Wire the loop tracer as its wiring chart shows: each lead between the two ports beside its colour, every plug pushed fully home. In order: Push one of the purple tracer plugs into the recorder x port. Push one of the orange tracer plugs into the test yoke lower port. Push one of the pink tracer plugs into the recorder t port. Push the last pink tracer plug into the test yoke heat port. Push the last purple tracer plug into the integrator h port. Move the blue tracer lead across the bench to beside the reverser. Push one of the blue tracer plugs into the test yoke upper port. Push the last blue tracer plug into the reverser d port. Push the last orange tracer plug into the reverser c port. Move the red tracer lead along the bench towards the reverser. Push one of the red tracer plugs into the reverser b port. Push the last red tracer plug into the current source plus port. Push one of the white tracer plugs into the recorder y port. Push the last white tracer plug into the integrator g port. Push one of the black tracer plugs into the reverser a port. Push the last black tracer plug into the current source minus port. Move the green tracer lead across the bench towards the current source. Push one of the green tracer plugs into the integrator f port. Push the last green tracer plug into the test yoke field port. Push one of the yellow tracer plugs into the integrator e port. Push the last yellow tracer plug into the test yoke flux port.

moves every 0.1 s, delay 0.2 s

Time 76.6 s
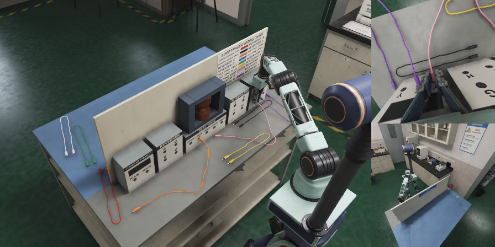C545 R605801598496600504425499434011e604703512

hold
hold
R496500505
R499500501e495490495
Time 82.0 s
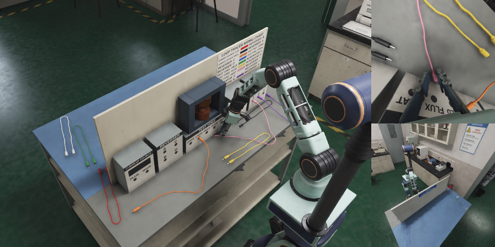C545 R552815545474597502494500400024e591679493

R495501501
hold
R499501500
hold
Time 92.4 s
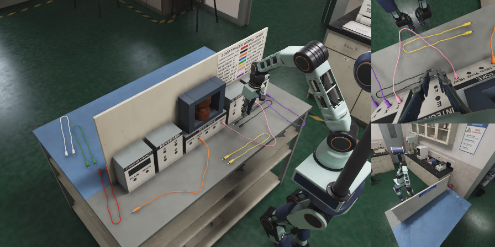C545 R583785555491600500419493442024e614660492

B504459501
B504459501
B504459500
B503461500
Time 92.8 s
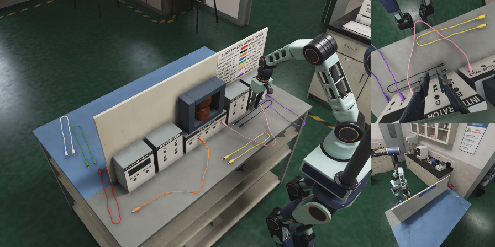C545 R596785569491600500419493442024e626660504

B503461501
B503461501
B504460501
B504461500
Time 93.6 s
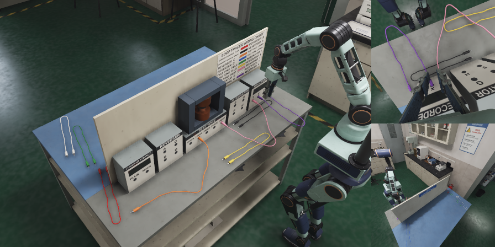C545 R619785594491600500419493442024e650660529

B503467500
B503468500
B503470500
B503472501
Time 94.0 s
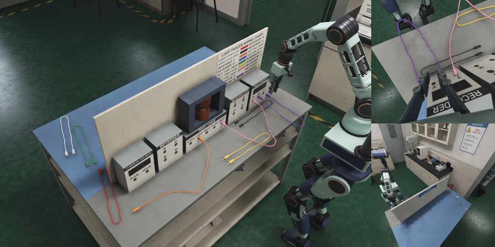C545 R629785605491600500419493442024e660660540

B502474501
B502476500
B502478500
B502480500
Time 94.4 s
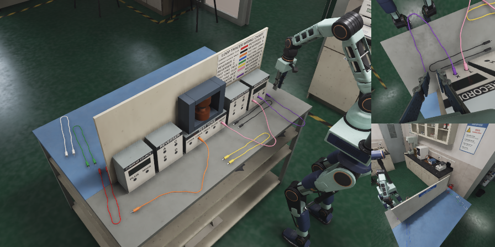C545 R637785613491600500419493441024e668660549

B501482501
B501484501
R500500500 B501487500
B501489500
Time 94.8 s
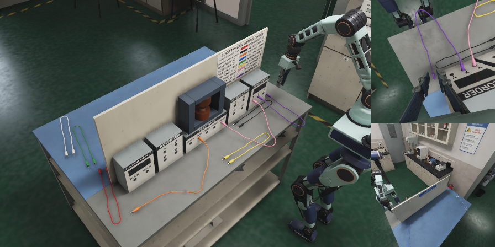C545 R643785619491600500419493441024e674660556

B501492500
B501494500
B500496500
hold
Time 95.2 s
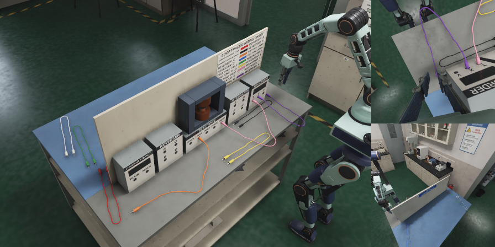C545 R646785623491600500419493441024e678660559

hold
hold
hold
hold
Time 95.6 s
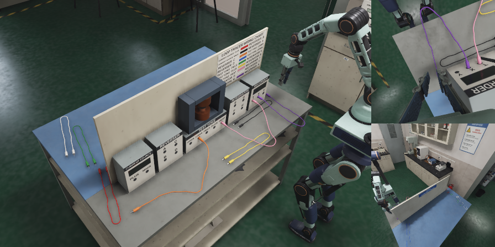C545 R646785623491600500419493441024e678660560

R493506508
R484514517
R477521525500501500500
R473523529
R473523528
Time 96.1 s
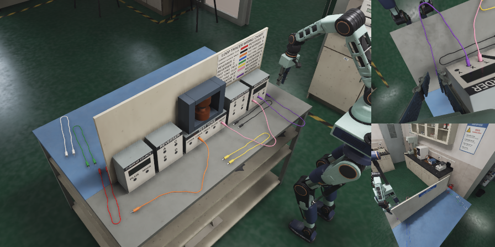C545 R643788626492600500419493441024e675663563

R477523526
R484522517
R491519509500501501500
R497511503
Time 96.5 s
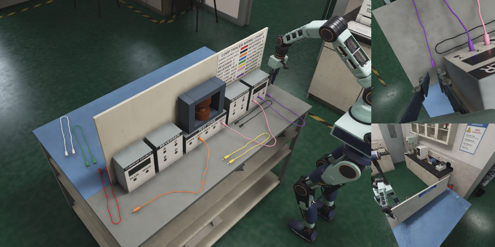C545 R632798638492600500419493442024e666676573

R500504501501500501500
R500500500
hold
hold
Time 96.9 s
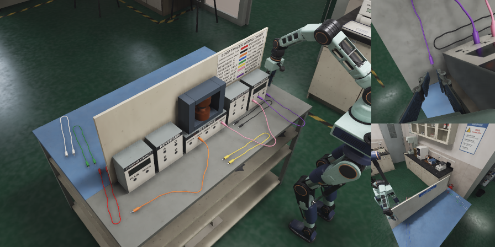C545 R630803641491600500418493443024e664681577

hold
R502504499
R505508499
R506512499500501500500
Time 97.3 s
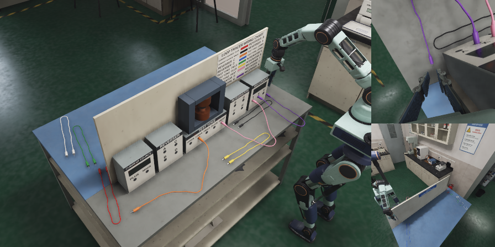C545 R630803641491600500419493442024e664681576

R504514498
R499515496
R495514495
R495516496e492510500
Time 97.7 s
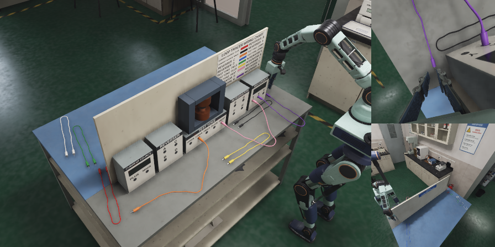C545 R631809640491600500418493443024e664682578

R498517497
R503512494
R507505491
R507501489
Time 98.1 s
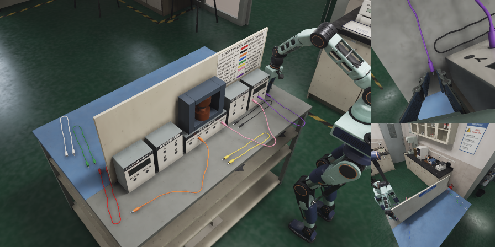C545 R630816638491600500418493443024e661686578

R506502490
R505503493
R504503495
hold
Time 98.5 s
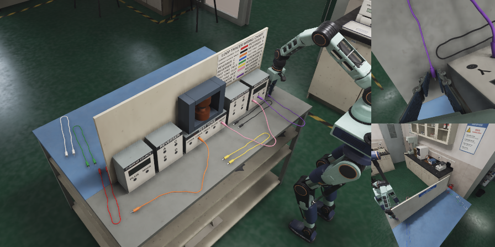C545 R632816635491600501418493443024e662684577

hold
R501503498
hold
R501503498499500500476
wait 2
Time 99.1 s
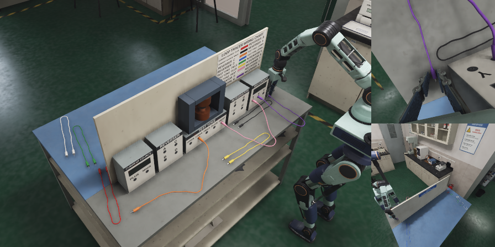C545 R633816634491600501418493443024e662683577

hold
hold
hold
R500500500
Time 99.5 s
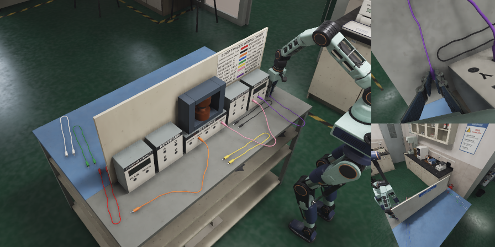C545 R633816634491600501418493443011e662683577

R503492502
R507482504
R507470498
R505464487500499501500
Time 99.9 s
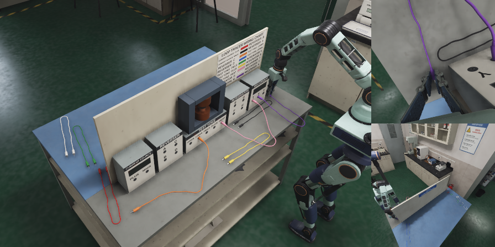C545 R634814634491600500418493443011e663682577

R500465471499499502500
R496472459499498502500
R487483455500498500500
R479490455501498498500e495489465
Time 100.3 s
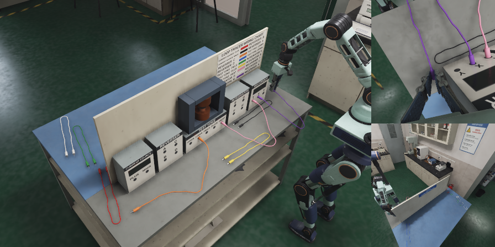C545 R636801628488599500419490442011e669671570

R474493455501498498500e491494464
R471494457502498498500
R469496458502498498500
R468499459502497498500
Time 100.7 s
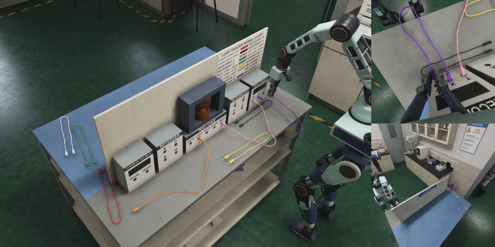C545 R626795606489599501421492439011e669664555

R467503460501497499500
R466505461501498499500
R464508463501498499500
R465510467501498499500
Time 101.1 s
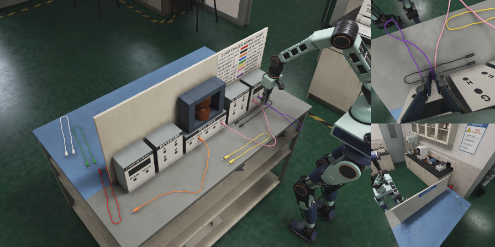C545 R612795589492600504423496436011e665665542

R468510476501498499500
R471510486501498500500
R476510498
R483508506
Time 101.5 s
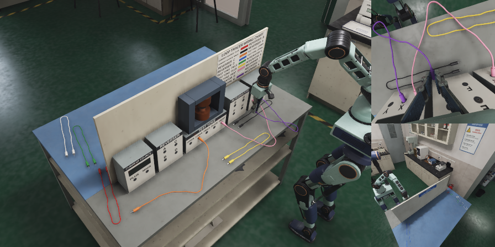C545 R598799576495600506425500434011e657672533

R491504507
hold
hold
hold
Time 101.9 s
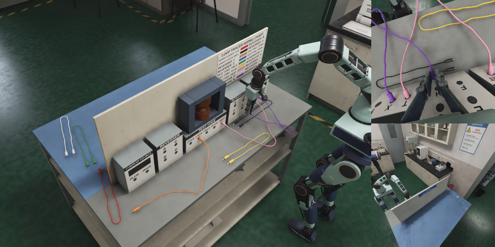C545 R592802578494600506425499434011e652678534

R497500503
R494499506
R493499508500500499500e494507500
R493500508
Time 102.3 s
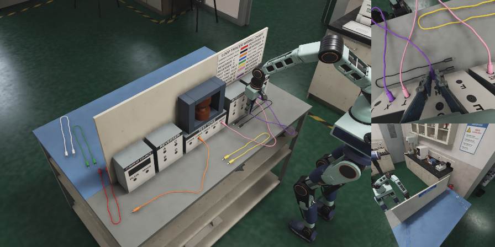C545 R591802578494600506425499434011e652678535

R493500507
R494500508
R494500508
R492500509
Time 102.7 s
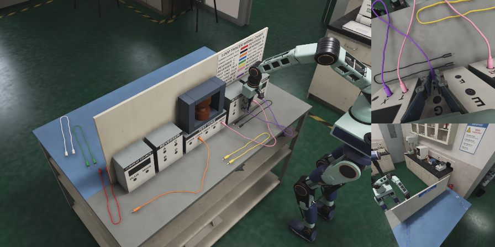C545 R588802582495600506425500434011e650681535

R492500510
R491500511
R490500512
R491500511
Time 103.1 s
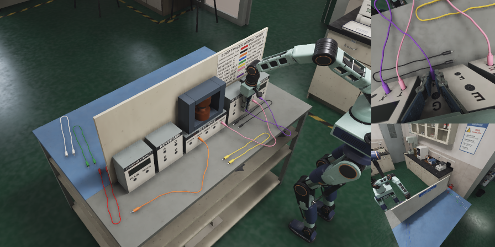C545 R586802584496600505425500434011e648683538

R490500511
R491500511
R494500507
R497500504
